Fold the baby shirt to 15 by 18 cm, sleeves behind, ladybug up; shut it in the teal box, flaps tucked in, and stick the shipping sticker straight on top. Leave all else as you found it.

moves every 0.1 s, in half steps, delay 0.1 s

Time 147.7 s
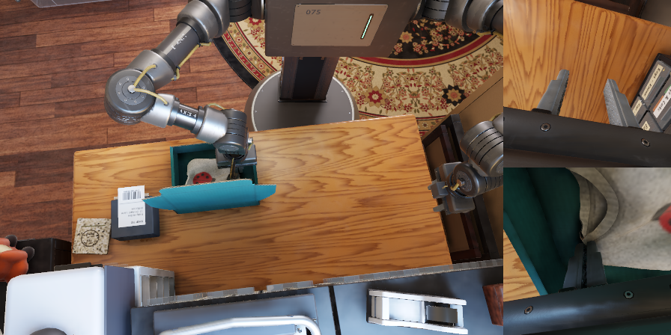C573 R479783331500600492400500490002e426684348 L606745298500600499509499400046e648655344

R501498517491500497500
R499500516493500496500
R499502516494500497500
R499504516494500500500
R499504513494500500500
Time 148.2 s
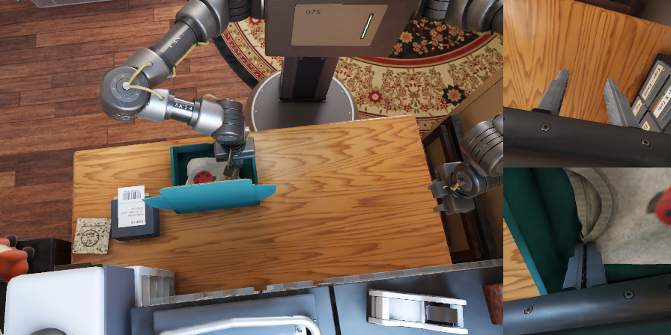C573 R479783334503599486400501490002e424685350 L606745298500600499509499400046e648655344

R499506513494500500500
R499508513493500499500
R499508513493500499500
R499506510
hold
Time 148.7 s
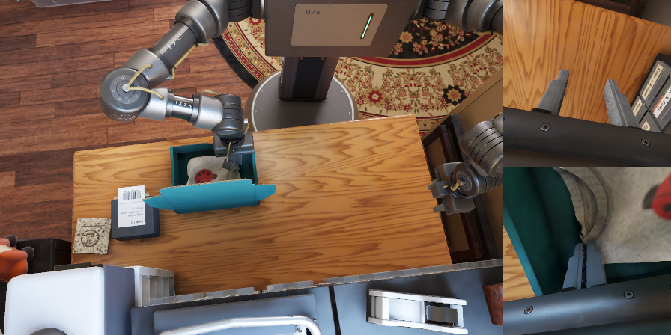C573 R478784337503598480400501490002e423687350 L606745298500600499509499400046e648655344

hold
hold
hold
R501502499
R501502496501500501500
R501502496
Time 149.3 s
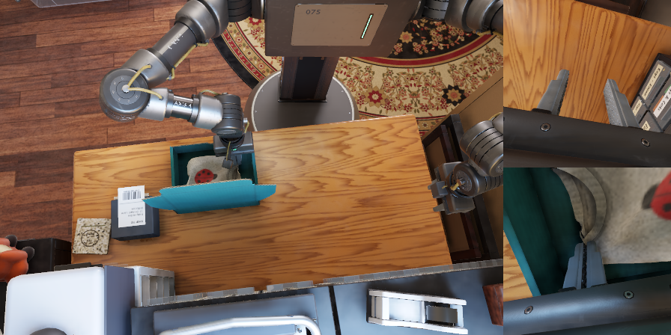C573 R478784337503598480400501490002e423687350 L606745298500600499509499400046e648655344

R501502499501500501507
hold
hold
R502502504500500500497
hold
hold
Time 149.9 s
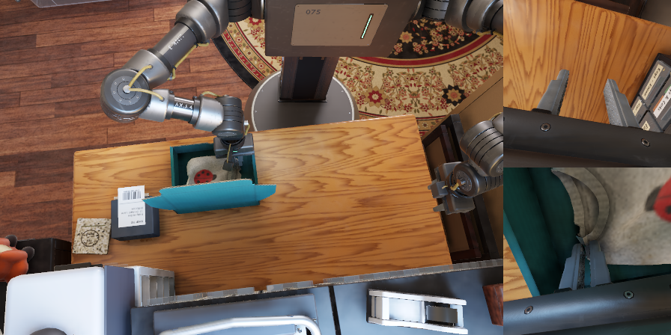C573 R478784336503598481400501490009e423687349 L606745298500600499509499400046e648655344

hold
R500500503500500500506
hold
hold
R503502503500500500507
